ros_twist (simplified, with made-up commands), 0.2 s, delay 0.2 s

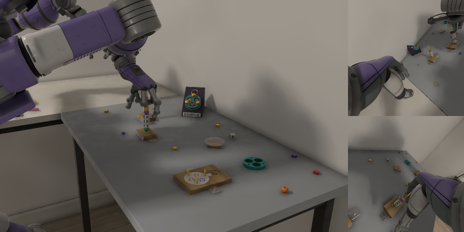R 480 -33 887, 0 0 -100, 38 -93 0, 67, tips 9 -19 120, 19 33 93, 4 93 125, -10 40 66. L 450 320 1001, 0 0 -100, -92 39 0, 36, tips 15 -21 125, 24 -72 125, 6 -72 125, -10 -40 66. Base. Camera 98 -922 1214, 45 83 -34, 88 -47 0

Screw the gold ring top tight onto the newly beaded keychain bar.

right_twist: {linear: {x: 0.000, y: 0.000, z: 0.000}, angular: {x: 0.00, y: 0.00, z: 0.00}}
right_gripper: {position: 0.064}
right_thumb: {thumb_x: 0.000, thumb_y: 0.000, thumb_z: 0.000}
right_index: {index_x: 0.001, index_y: -0.007, index_z: -0.003}
right_middle: {middle_x: 0.000, middle_y: 0.000, middle_z: 0.000}
right_ring: {ring_x: 0.000, ring_y: 0.000, ring_z: 0.000}
left_twist: {linear: {x: 0.000, y: 0.000, z: 0.000}, angular: {x: 0.00, y: 0.00, z: 0.00}}
left_gripper: {position: 0.037}
left_thumb: {thumb_x: 0.000, thumb_y: 0.000, thumb_z: 0.000}
left_index: {index_x: 0.000, index_y: 0.000, index_z: 0.000}
left_middle: {middle_x: 0.000, middle_y: 0.000, middle_z: 0.000}
left_ring: {ring_x: 0.000, ring_y: 0.000, ring_z: 0.000}
cmd_vel: {linear: {x: 0.000, y: 0.000}, angular: {z: 0.00}}
